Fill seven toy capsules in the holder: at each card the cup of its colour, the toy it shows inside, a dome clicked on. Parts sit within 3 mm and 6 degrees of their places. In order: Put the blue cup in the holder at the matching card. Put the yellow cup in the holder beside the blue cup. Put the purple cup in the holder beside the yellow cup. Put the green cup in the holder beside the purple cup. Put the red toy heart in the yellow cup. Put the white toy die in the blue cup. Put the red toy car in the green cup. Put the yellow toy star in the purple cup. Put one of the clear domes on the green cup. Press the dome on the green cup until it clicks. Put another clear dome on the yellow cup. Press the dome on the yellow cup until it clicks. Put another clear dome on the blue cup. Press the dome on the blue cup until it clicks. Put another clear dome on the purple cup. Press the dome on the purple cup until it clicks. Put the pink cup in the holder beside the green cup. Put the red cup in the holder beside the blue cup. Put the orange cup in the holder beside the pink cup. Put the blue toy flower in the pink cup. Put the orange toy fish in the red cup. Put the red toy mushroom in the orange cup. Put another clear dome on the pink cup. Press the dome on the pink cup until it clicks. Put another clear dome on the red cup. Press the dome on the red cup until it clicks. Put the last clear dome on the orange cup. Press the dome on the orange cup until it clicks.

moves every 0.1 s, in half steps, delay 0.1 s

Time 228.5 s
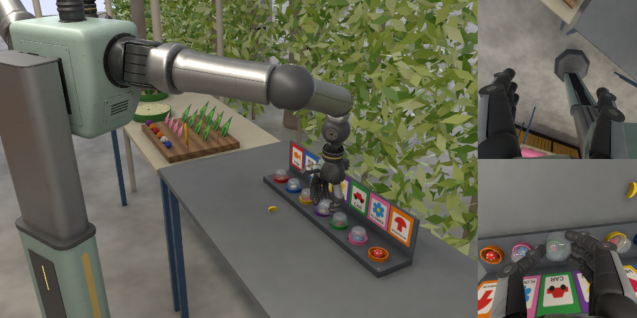C525 R560665528497600505457494590037t500474645i523520646m500529647r477521646e522562472 L374578627500600499582499443126t500576645i523426647m500426647r477426647e299509631

R569500417
R568502418
R566506419
R565512422
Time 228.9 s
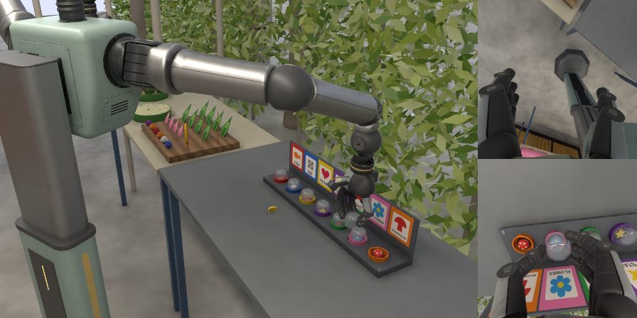C525 R576665510497600506457494590037t500474645i523520646m500529647r477521646e521562470 L374578627500600499582499443126t500576645i523426647m500426647r477426647e299509631

R560522428
R549530440e515518540
R530530463e512514535
R513522484
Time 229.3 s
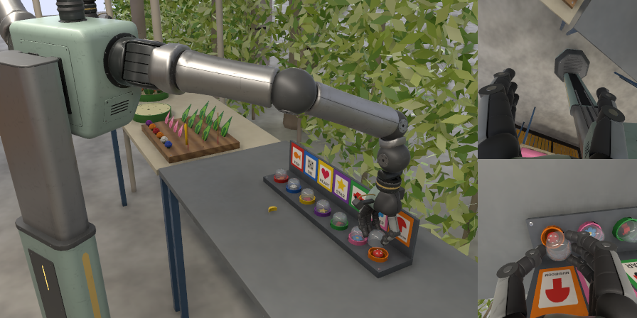C525 R588671495497600506457494590037t500474645i523520646m500529647r477521646e524566477 L374578627500600499582499443126t500576645i523426647m500426647r477426647e299509631

R500514493
hold
hold
hold
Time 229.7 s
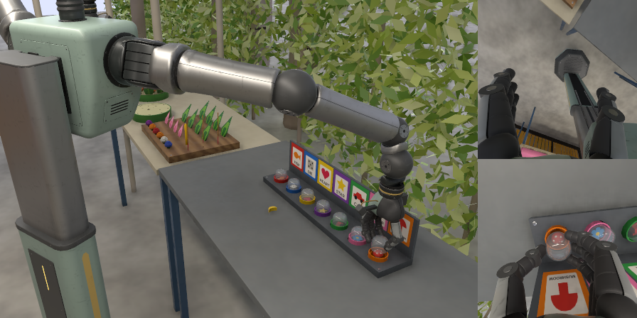C525 R589673494497600505457494590037t500474645i523520646m500529647r477521646e524567480 L374578627500600499582499443126t500576645i523426647m500426647r477426647e299508631

hold
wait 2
R498506501501498502500
R498510501
R499510498
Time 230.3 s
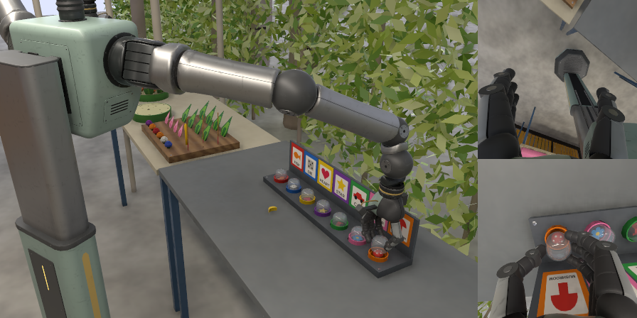C525 R589674494497600506457494590037t500474645i523520646m500529647r477521646e525568480 L374578627500600499582499443126t500576645i523426647m500426647r477426647e299508631

R499510498
R497510499
R497508499
hold
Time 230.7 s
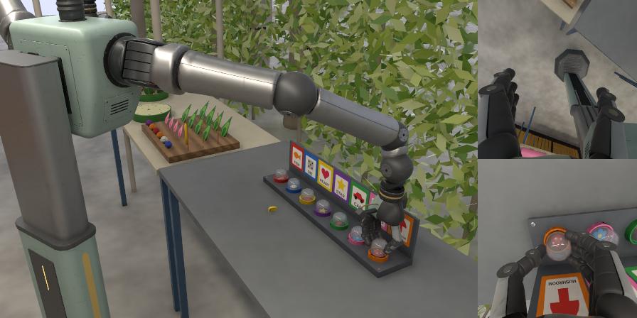C525 R589676495497600506457493590037t500474645i523520646m500529647r477521646e525569482 L374578627500600499582499443126t500576645i523426647m500426647r477426647e299508631

hold
hold
R499500498500502500500t500502500m500495499
R499500498498504501500t500501500m500499500
Rt500499500i500501500m500501500r500501500
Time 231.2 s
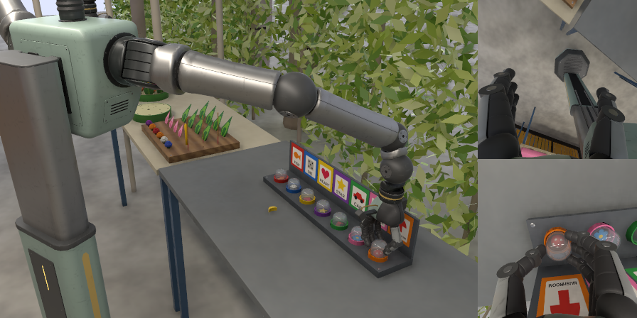C525 R589677494497600506457493590038t500474645i523520646m500529647r477521646e525570482 L374578627500600499582499443126t500576645i523426647m500426647r477426647e299508631

Rm500501500
Rt500499500i500502500m500501500r500502500
Rt500499500i500502500m500501500r500502500
Rt500495499i500506500m500505499r500506500
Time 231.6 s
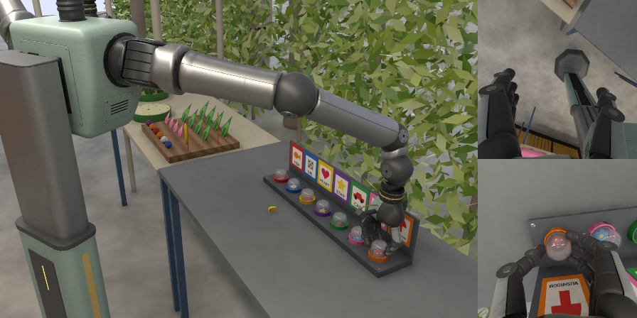C525 R589677494496600505458494591041t500472645i523522646m500531647r477522646e525570483 L374578627500600499582499443126t500576645i523426647m500426647r477426647e299508631

R498496501502500499500t500491500i500512501m500507500r500511501
R498480501506500501500t500493500m500505500
R495464503507500503500m500502500
R485466520509498503500m500499499r500503500
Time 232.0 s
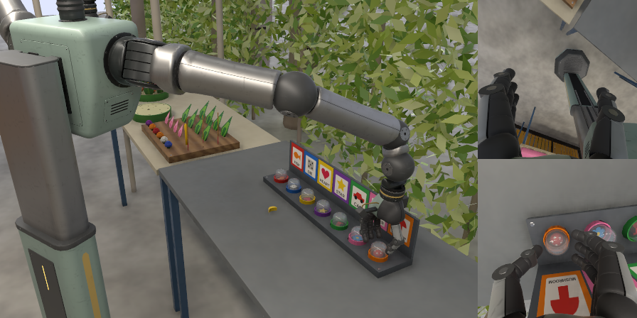C525 R589674495496600508458491590054t500466645i523532647m500537647r477532647e525569482 L374578627500600499582499443126t500576645i523426647m500426647r477426647e299508631

R478476539512498504500i500502500m500498499r500502500
R480488538509500503500t500499500
R485498527507500503500m500499500
R493502512
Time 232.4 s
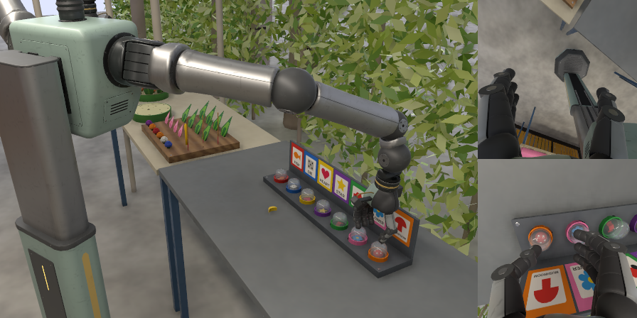C525 R585670502493599514458484589053t500465645i523534647m500535646r477534647e524566478 L374578627500600499582499443126t500576645i523426647m500426647r477426647e299508631

hold
hold
hold
R497512499
R497526499
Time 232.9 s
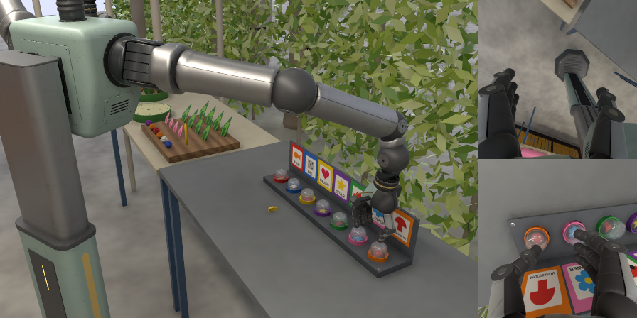C525 R585670503493599515458483589053t500464645i523534647m500535646r477534647e524566478 L374578627500600499582499443126t500576645i523426647m500426647r477426647e299508631

R496528498
R494536499t500497501
R496534501t500495502
R493526504t500493503
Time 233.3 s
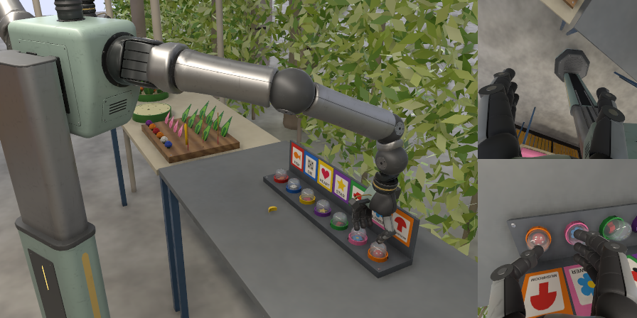C525 R585672502495599514458485590048t500469642i523534647m500535646r477534647e524567478 L373578627500600499582499443126t500576645i523426647m500426647r477426647e299508631

R493506504t500492504
R493486504t500491504
R494486499t500493503
R495492496t500498501
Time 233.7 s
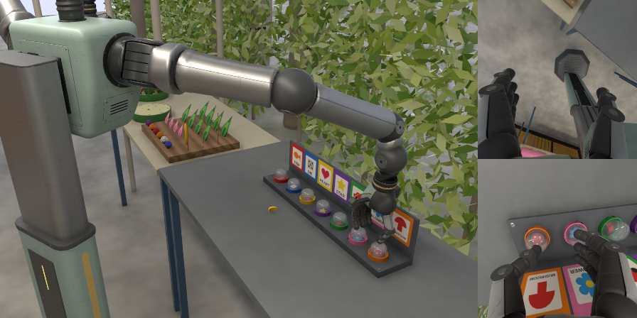C525 R585671503494599514457485589054t500463645i523534647m500535646r477534647e524566477 L374579627500600499582499443126t500576645i523426647m500426647r477426647e299509631

Rt500502499
hold
R500496500t500503499
R500482500
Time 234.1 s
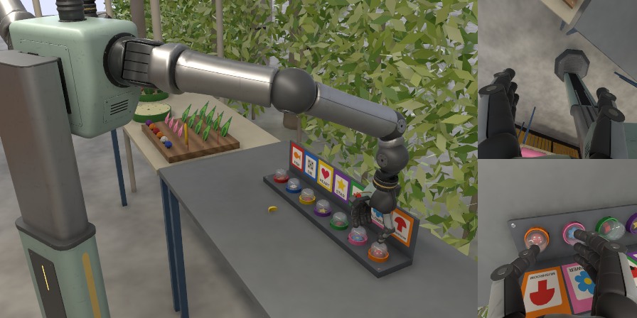C525 R584670503493599515458483589055t500462645i523534647m500535646r477534647e524566477 L374578627500600499582499443126t500576645i523426647m500426647r477426647e299508631

R497466499
R483444492
R465428485t500499500i500502500m500502500r500502500
R443432473t500495500i500506500m500505500r500506500
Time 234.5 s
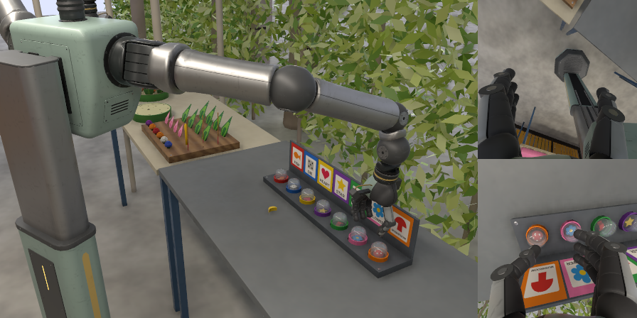C525 R583663502493599515458483589054t500463645i523534647m500535646r477534647e522563473 L374578627500600499582499443126t500576645i523426647m500426647r477426647e299508631

R428444465t500492500i500509500m500509500r500509500
R424458462t500489500i500511500m500511500r500511500e443486420
R431470467t500488500i500512500m500512500r500512500e448492434
R451482478t500488500i500511500m500511500r500511500e464490454
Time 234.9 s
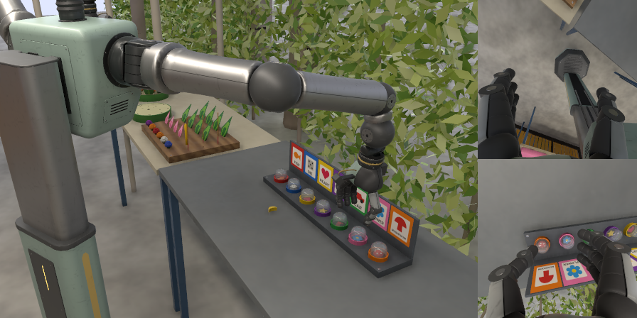C525 R569650495494599515458484589067t500457645i523542647m500542647r477542647e511557454 L374578627500600499582499443126t500576645i523426647m500426647r477426647e299508631

R468488485e477488477
Re493492493
hold
hold
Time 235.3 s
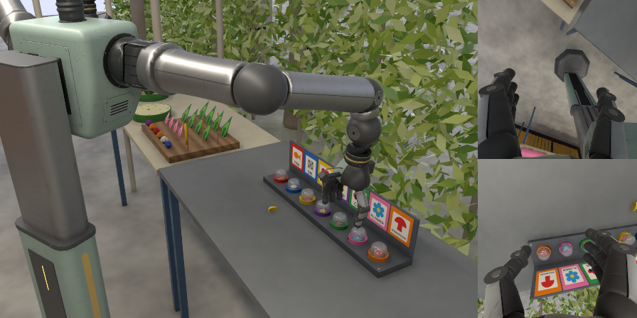C525 R562647492493599515458483589088t500446645i523552647m500552647r477552647e505555448 L374578627500600499582499443126t500576645i523426647m500426647r477426647e299509631

R497500499
R497500499
hold
hold
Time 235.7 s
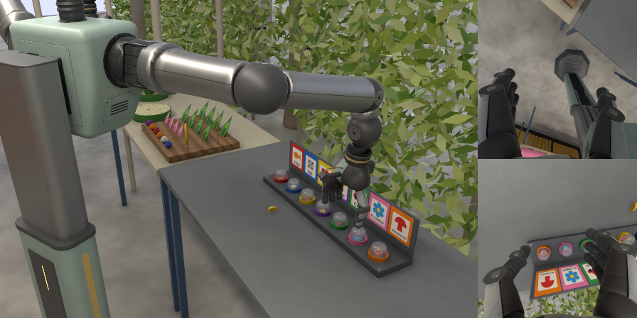C525 R562647492493599515458483589090t500446645i523553647m500553647r477553647e505555448 L374578627500600499582499443126t500576645i523426647m500426647r477426647e299509631

hold
hold
hold
hold
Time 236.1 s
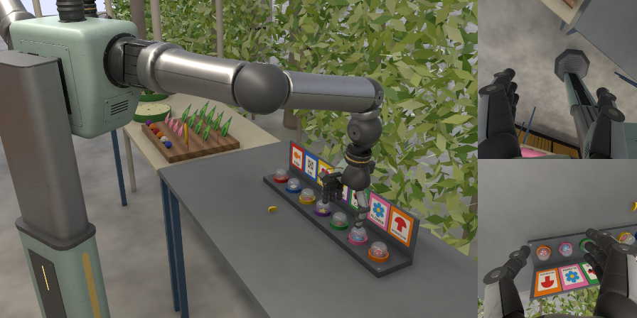C525 R562647492493599515458483589090t500446645i523553647m500553647r477553647e505555448 L374578627500600499582499443126t500576645i523426647m500426647r477426647e299509631

done
